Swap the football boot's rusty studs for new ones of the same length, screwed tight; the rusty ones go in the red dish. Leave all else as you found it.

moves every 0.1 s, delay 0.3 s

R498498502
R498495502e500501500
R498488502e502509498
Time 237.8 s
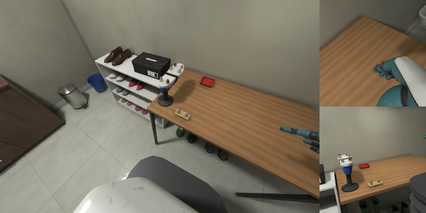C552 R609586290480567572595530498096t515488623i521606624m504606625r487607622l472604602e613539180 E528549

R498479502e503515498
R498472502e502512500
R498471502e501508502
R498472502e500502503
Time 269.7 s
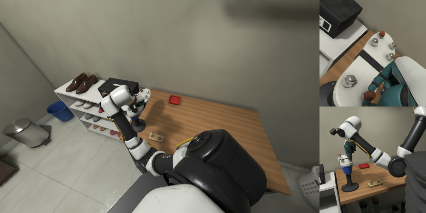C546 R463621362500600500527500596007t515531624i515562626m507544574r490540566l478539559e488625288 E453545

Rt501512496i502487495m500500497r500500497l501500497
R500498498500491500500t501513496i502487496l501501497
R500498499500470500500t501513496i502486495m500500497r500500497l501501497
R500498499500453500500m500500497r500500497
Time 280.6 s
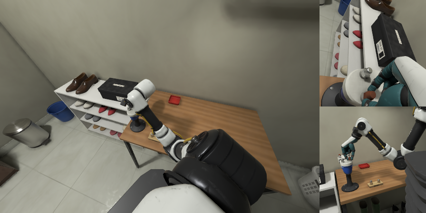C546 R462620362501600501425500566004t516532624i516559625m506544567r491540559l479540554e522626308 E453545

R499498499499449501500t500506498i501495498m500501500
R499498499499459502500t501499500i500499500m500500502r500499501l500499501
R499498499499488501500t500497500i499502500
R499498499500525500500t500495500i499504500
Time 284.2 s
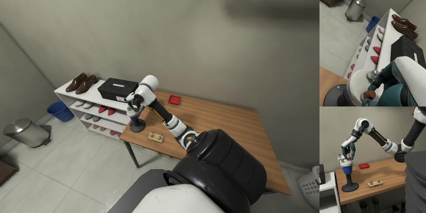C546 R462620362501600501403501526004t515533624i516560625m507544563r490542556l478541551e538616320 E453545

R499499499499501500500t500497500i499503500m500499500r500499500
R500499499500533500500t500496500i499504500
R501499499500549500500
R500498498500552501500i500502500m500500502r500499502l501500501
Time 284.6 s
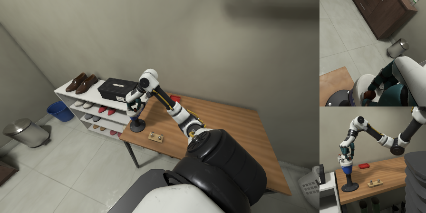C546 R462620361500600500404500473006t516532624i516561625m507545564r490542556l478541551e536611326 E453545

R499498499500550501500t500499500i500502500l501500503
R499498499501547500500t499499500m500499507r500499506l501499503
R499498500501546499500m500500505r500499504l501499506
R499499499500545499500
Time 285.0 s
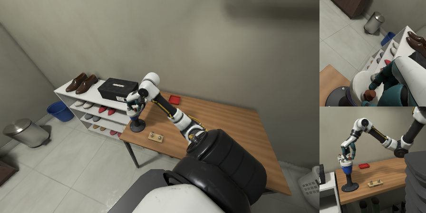C546 R462620362500600499404500527011t516528624i515565625m507544563r490541557l478540552e538617319 E453545

R500499498500545499500m499500502r500500502
R501499498500546499500m499500502r500500502l500500502
R501498498500549499500r500500502
R500498498500551498500m500500502r500500502
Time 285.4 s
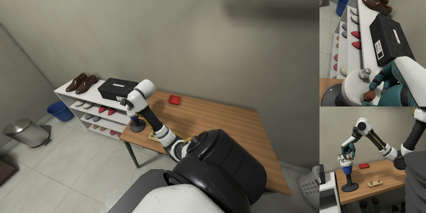C546 R462620362499600500444500583013t515527624i515566625m507544569r490540562l479539558e509629299 E453545

R499499498500553498500t500502500i500499500m500500503r500500502
R499498498500542499500t500504500i500496500m500500503
R499498498500526499500t500504500
R500498499500510499500t500504500i500496500
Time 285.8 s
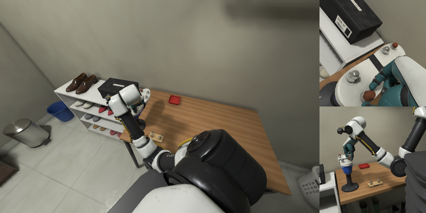C546 R463620362499600500499500600013t515527624i515567625m506543571r490540564l479539559e493627290 E453545

R500498499500499499500t500503500i500496500
R500498499500479500500t500502499i500497499
R500499499500458500500t501508498i501493498m500500498r500501498l500500498
R500498499500448500500t501513496i502489496m500500497r500500497
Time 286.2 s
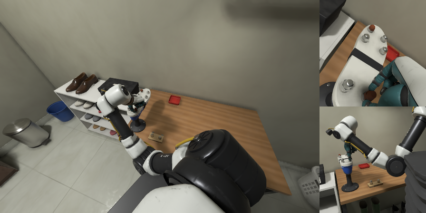C546 R463620362500600500538500592007t515531624i515563625m506543574r490540566l479539559e486624289 E453545

R500498499501448500500t500514496i502488496m500500497l501500497
R500498499501450500500t500515496i502487496m500500497r500500497
R500498499501453501500t500515495m500500497r500500497l501501498
R500498499500455501500m500500497l500500498
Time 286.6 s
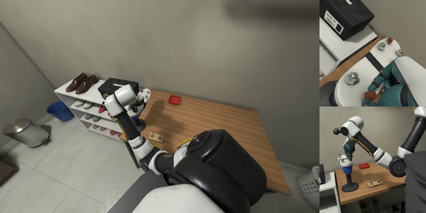C546 R462620362500600499485501599004t516532624i516560625m506543572r490540563l479539558e499628293 E453545

R499498499500456500500t499515495m500500497r500500497l500500498
R499498499499455500500m500500497l500500498
R499498499499456500500
R499498499499450501500m500500497r499501498l500501498
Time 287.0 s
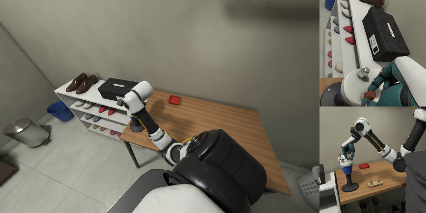C546 R462620362500600501435500576004t517532624i516559625m506544569r491540561l479540555e516628304 E453545

R499498499499445501500t499513496i502489496
R500498499499450501500t500506498i501495498m500500499r500500499l500500499
R499498499499461501500t501499500i500501500m500500502r501499501l500499501
R499498499500491501500t501497500i500502500m500500502
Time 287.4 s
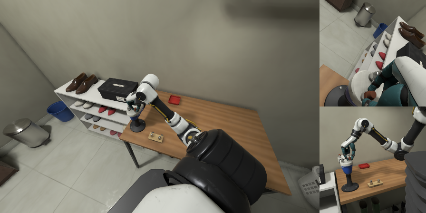C546 R462620362501600501401501512004t516533624i516560625m506544565r490540558l479540553e539614323 E453545

R499498499500524500500t500496500i500504500r500500501
R501498499500546500500
R500498498500552501500t499498500m500500501r500500501l500500501
R500498499500551501500i499502500m500500502r500500502l500500503
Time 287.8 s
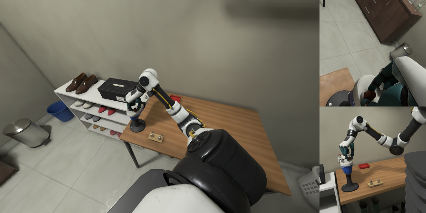C546 R462620361500600500404500473007t518531624i516561625m506544566r491540558l478540553e537611326 E453545

R499498499500548500500t498499500m500501504r499501504l501500504
R499499499500545499500m500501504r499501504
R499499499500544499500t499499500m500501504r500500504l500500503
R500499498500545499500r500500502l500500502
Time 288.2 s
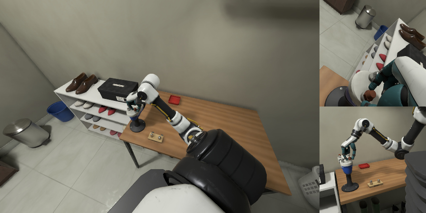C546 R462620362499600500407500538011t517528624i516565625m506544567r491540559l478539554e535620317 E453545

R500499498500546499500m500500502r500500502
R500499498500548498500r500500502
R500499498500550498500m500500502l500500501
R500499498500553498500m500500501
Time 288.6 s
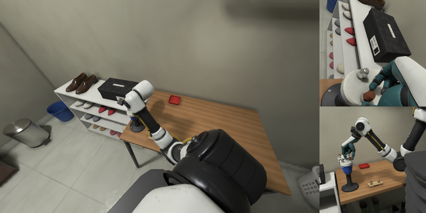C546 R462620362499600499446500584013t515527624i515566625m507544572r490540564l479539558e511629300 E453545

R499498498500547499500t499504500i500497500m500499501
R499498498500532499500
R499498498500516499500t500504500i500497500
Rt500503500i500496500
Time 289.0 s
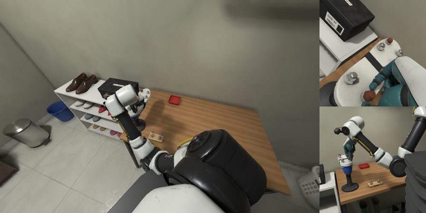C546 R463620362499600500511501599013t515527624i515566625m507544573r490540566l478539560e491626289 E453545

Rt500503500
R500498499t501500500i501500500
Rt501505498i501496498m500500499r500500499l501500499
R500498499500498500500t501511496i502490496m500500497r500500497l501500497
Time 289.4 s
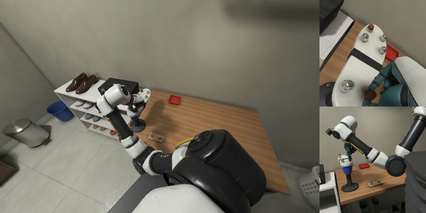C546 R463620362500600500540500592007t515531624i515563625m507543574r490540566l478539560e486623289 E453545

R500499499500479500500t501514496i501487496
R500498499500457500500t501513496m500500497r500500497
R500498499501447500500m500500497r500500497l500500498
R500498499501447500500t501513496i502489496m500500497l501500498
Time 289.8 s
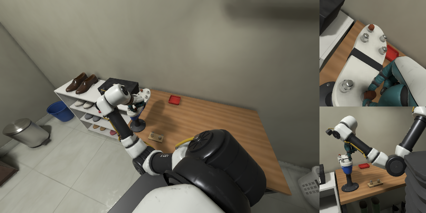C546 R463620362500600499531501595004t515533623i516560624m507543571r490540564l479539557e487624289 E453545

R500498499501450500500m500500497r500500497l501501498
R499498500500453500500m500500497r500500497l500501498
R499498499500455500500
R499498499500456501500m500500497r500501497l500500498
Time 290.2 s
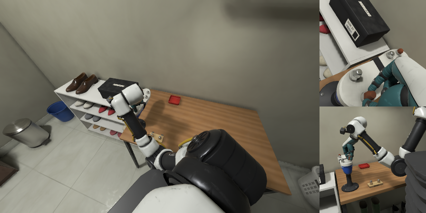C546 R462620362501600500461500592004t516533624i516560624m507543568r491540561l479540555e503629296 E453545

R499498499499456501500
R499498498499455501500m500501498l500501498
R499498499499451500500
R499498499499447500500t499511497i501491498m500501499r499501499
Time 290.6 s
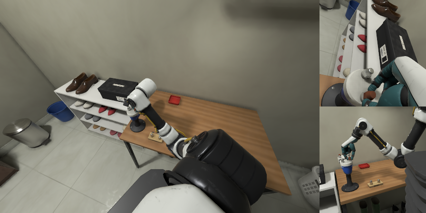C546 R462620362501600501419500559004t516532624i516559624m507544565r491541558l479540553e522626308 E453545

R499498499499452501500t500504499i500496499m500499500r500501500l500499500
R499498499499466501500t500499500i500501500m500499501r500500501l500499501
R499499499499499501500t500497500i500503500
R499499499499533500500t500497500r500499500
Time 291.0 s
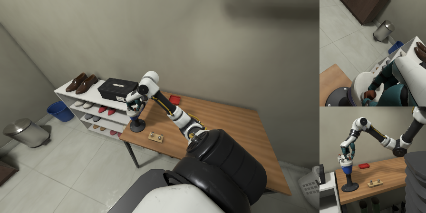C546 R462620361501600501401501487005t516533624i516560625m507544563r490542557l478541552e538612324 E453545

R501499499500550500500i500501500
R500497498500552501500t500498500m500500501r500500501l501500501
R500498499501550501500i500502500m500501504r500500502l501499502
R499498500501547500500t499498500l501498503
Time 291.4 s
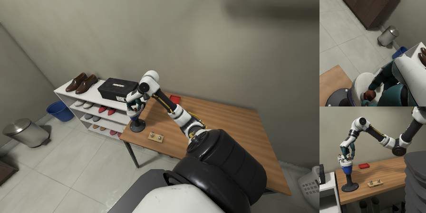C546 R462620362501600500401501513009t516529624i516563625m507544565r491541557l478540552e539615321 E453545

R499499500500545499500m499501504r500500502
R499499499500545499500i499501500m499500502r500500502l500500502
R500499498500545499500i499501500m499500502l500500502
R501499497500546499500m500500502r499500502
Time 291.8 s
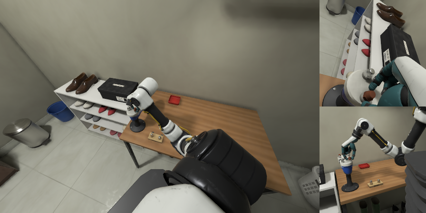C546 R462620362499600500429499571012t516528624i516565625m507544568r491541560l479538555e520627306 E453545

R501499498500550499500i500501501m500500502r499500502l500500502
R500499498499554499500t500502501i500499501m500499504r500500505l500500503
R499498498500549498500t499504500i500496500
R499498498500539498500t500504500i501494500
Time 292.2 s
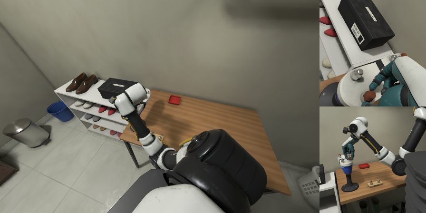C546 R462620362499600500476500597013t515527624i515566625m506544570r490541562l479539557e502629294 E453545

R500498498500523499500i500496500
R500498498500510500500t501504499i501495499r500500499l500501499
Rt501511498i501490497m500500497r500500497l501501498
Rt501516496i502485495l501500497
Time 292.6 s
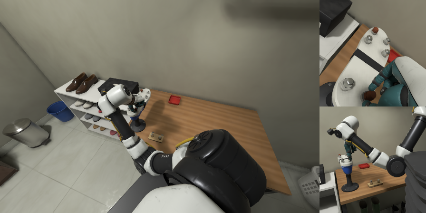C546 R463620362500600500536500593008t515530624i516563626m506543574r490541566l479539560e487624289 E453545

Rt501515495i502486495m500500497r499500497l501500497
R500498499500492500500t501515495m500500497r499500497
R500498499500471500500t501514496m500500497l501500498
R500498499500453500500t501513496i502487496m500500497r500500497l500500498
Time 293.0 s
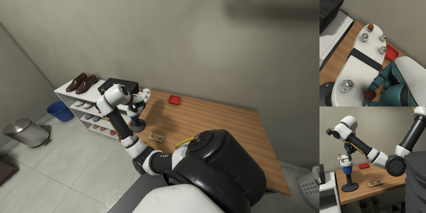C546 R462620362500600500540500592004t515533624i516560625m506543571r490541563l479539557e486623289 E453545

R500498499501446500500m500500497l500500498
R500498499501448500500i502488496m500500497r500501497l500500498
R499498499501451500500t501513496m500500497r500501497l500501498
R499498500500453500500t500512496i502490496m500500497
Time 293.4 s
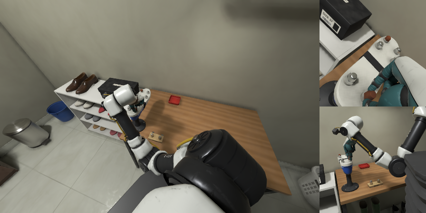C546 R462620362500600500489500599004t515533624i516560625m506544568r490540560l479539554e495627291 E453545

R499498499500455500500t501511497i502490497r500501498l500501499
R499498498499456501500m500501498l500501499
R499498498499456501500t501514496i501490497r500501499
R500498498499453501500m500501499r500501499l500501499
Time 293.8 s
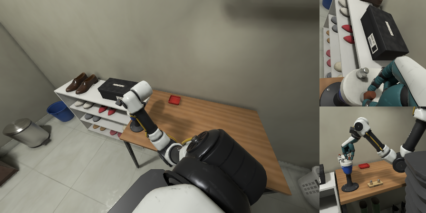C546 R462620362501600501436500577004t515532624i516559625m506544565r490541557l478540552e511628301 E453545

R499498499499449500500t501512496
R499497499499452501500t501510497i501490497
R499496499499463501500i501491497
R499495499499478501500t501509497
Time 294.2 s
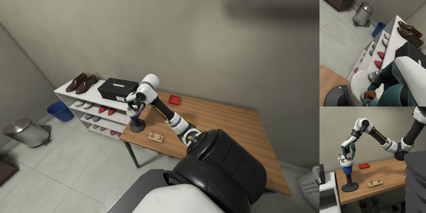C546 R462620362501600501403501524004t515533624i516560625m507545563r490542556l478541551e535619317 E453545

R499496499499489501500
hold
R501499500500500500500t502512497i502489497
Ri502489496
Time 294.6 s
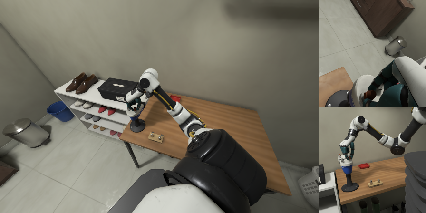C546 R462619361500600500402500478005t515533624i516560625m507545563r490543556l478542551e537611326 E453545

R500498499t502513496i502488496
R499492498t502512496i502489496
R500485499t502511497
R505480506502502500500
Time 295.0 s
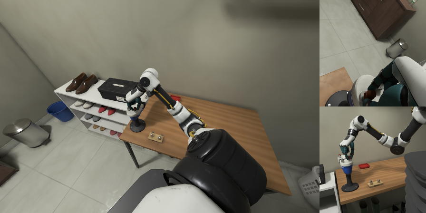C546 R462619362500600500402500478004t515533624i516560625m507545563r490543556l478542551e538611326 E453545

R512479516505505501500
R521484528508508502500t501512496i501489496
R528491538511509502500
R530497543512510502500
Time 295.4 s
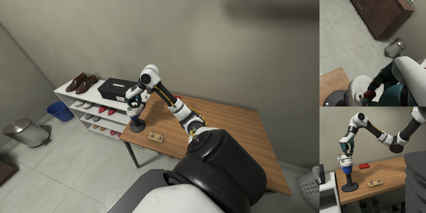C546 R463614364500600502402500480004t515533624i516560625m507545563r490543556l478542551e538608328 E453545

R530500545512510502500
R528503545511510502500
R528506546510509501500
R528510545509509501500
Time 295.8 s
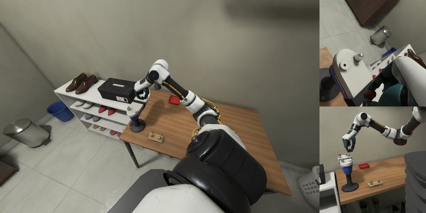C546 R474611379498599516400499492004t515533624i516560625m507545563r490543556l478542551e553597332 E453545

R529513544508510502500
R530517542507510502500
R531519540506510502500
R532523536506510502500
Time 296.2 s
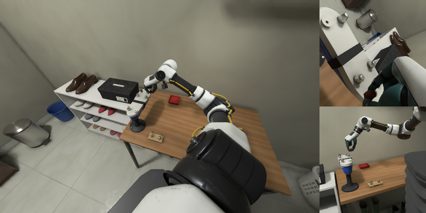C546 R485614398499596528400497505004t515533624i516560625m507545563r490543556l478542551e564588332 E453545

R533525534507510503500
R535527531507511503500
R537529528507511504500
R538530524507510504500
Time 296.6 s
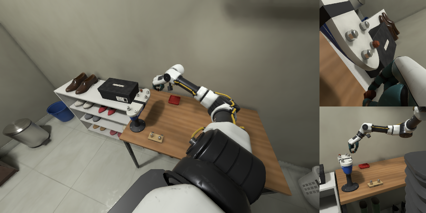C546 R498623415500593536402493518004t515533624i516560625m507545563r490543556l478542551e567586330 E453545

R539531522507511505500
R540531519507511505500
R540530516507512505500
R537526512507511505500
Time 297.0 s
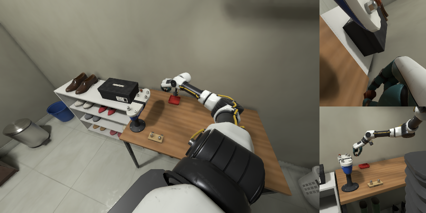C546 R513635427501590544406486531004t515533624i516560625m507545563r490543556l478542551e570587328 E453545

R532524508506509504500
R520522504504506502500
R510520500
R502512498
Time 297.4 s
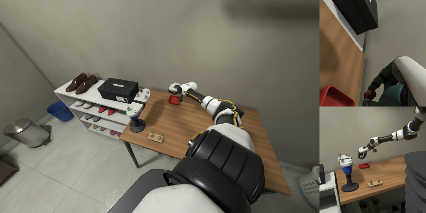C546 R528647434501586552413475543004t515533624i516560625m507545563r490543556l478542551e571590325 E453545

R499503499501501500500
R498499498500501500500
hold
hold
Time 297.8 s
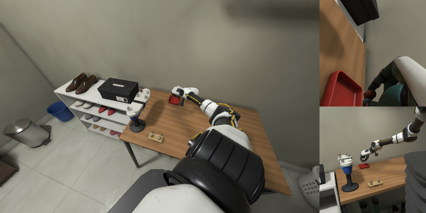C546 R533654435503584554415473546004t515533624i516560625m507545563r490543556l478542551e569594324 E453545

R500507501
R500517503
R498524502
R498524501
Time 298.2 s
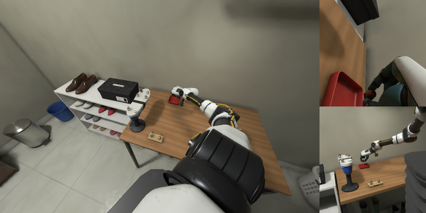C546 R533656435503584554416473547004t515533624i516560625m507545563r490543556l478542551e567596324 E453545

R498520499
R498513498t501509497i502491497
Rt500503499i500497499
Rt500499500i500501500
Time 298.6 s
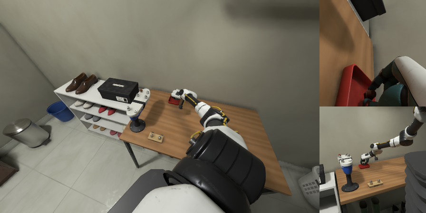C546 R533665436503584553416473547004t515533624i516560625m507545563r490543556l478542551e561600326 E453545

R500497498t500497500i499503500
Rt501495500i500504500
hold
hold
